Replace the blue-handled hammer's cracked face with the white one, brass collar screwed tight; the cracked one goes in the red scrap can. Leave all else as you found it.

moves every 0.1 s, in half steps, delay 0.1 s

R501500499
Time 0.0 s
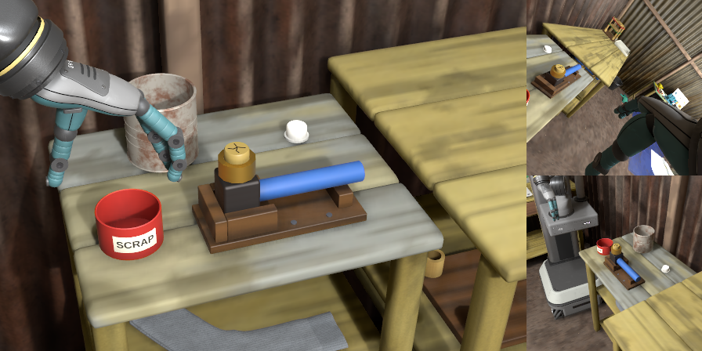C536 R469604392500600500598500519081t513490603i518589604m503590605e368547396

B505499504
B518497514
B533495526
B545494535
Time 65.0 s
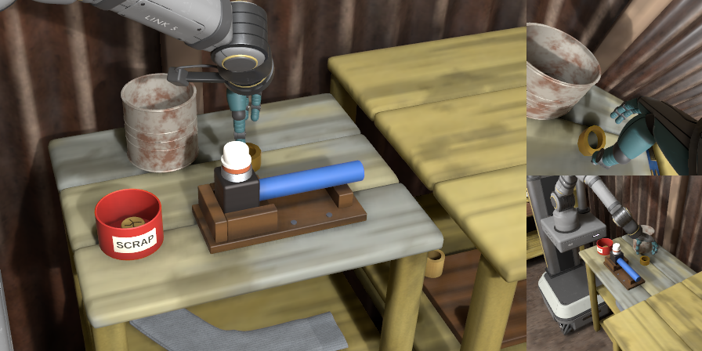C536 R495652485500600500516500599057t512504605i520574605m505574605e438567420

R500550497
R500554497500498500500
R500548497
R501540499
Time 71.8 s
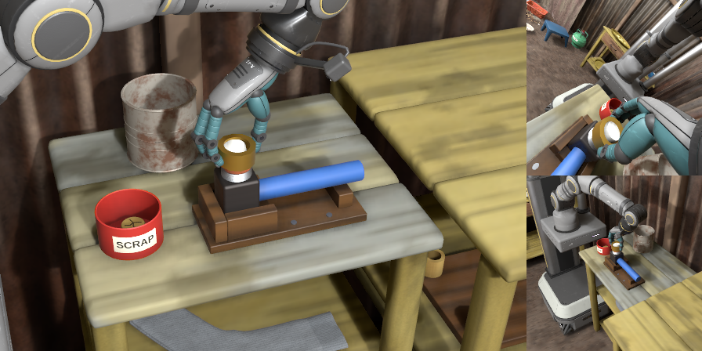C536 R493641452500600500409500458037t509513604i520562605m507562605e452581423

hold
hold
hold
hold
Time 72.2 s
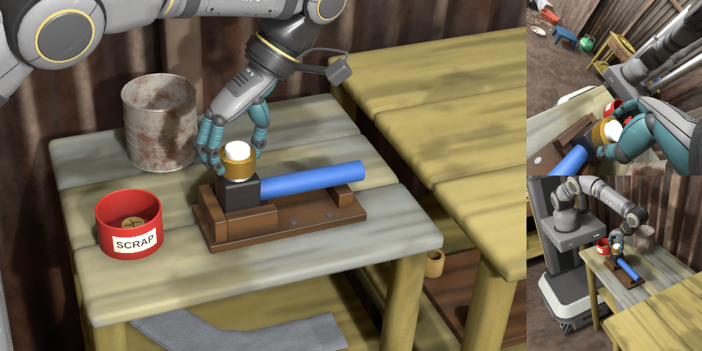C536 R493642452500600500412500453037t510513604i520563605m507562605e452582424

R500502500500514500500
R500502500500530500500
R500504500500552500500
R500504500500572500500
R501504499500600500500
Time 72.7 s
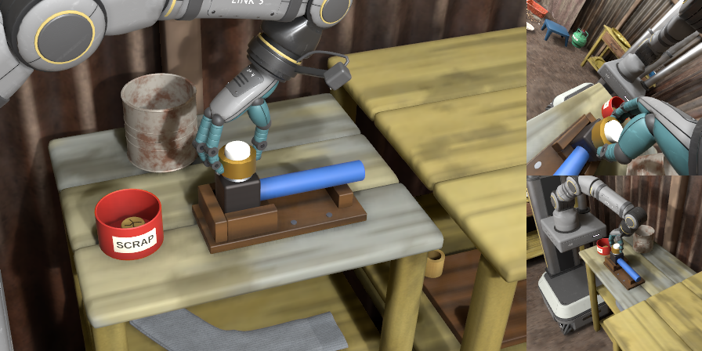C536 R493642452500600500407500464037t510513604i520563605m507562605e452582423

R501504499500624500500
R501502499500640500500
R501502499501648501500
R501502499501652501500
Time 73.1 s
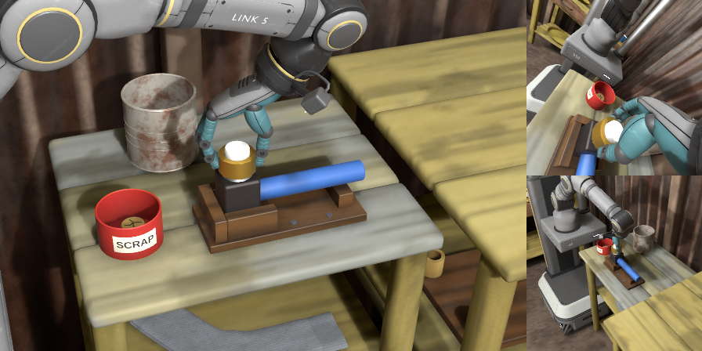C536 R493642452501600500402501521037t509513604i520562605m507562605e451577416

R501502499501654501500
R501502499500654503500
R501502499500654503500
R500502497501654501500
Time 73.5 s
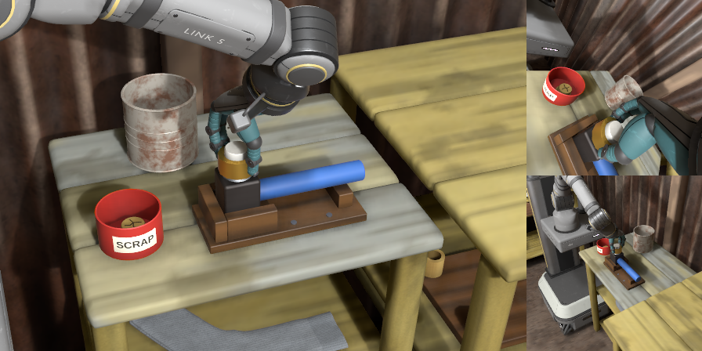C536 R493642452501600500448501585037t508513604i520562605m507562605e440567409

R500502497501654501500
R499504496501652501500
R499504496501646501500
R497504497500626500500
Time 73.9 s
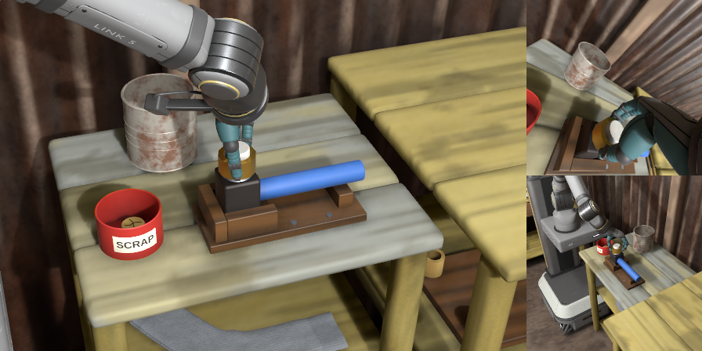C536 R494642452500600499517501599037t508513604i520562605m507563605e424558407

R497502497501602499500
R499502499501580499500
R499504499503570500500
R499504499503566500500t511544481m498476490
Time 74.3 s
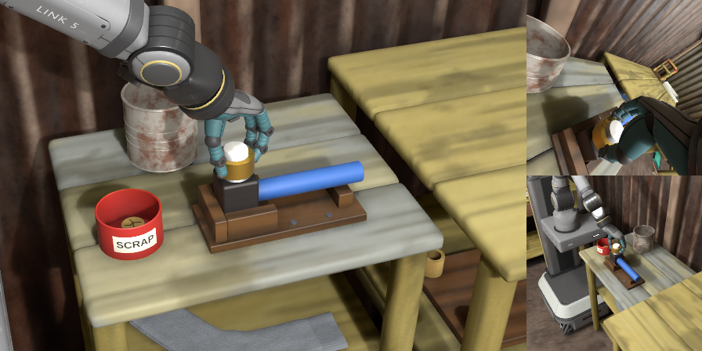C536 R493642452500600498577501564037t508513604i520562605m507563605e413555407

R497504500503566500500
R497504500501566499500
R499504501501568499500
R499502501501568499500
